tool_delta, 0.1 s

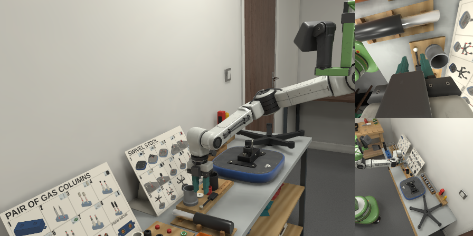R 59 619 1187, 0 100 0, -85 0 53, 34. Base. Camera 729, -2 25 97, 100 6 0

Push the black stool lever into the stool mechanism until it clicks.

R498503516500500500496 B500500500
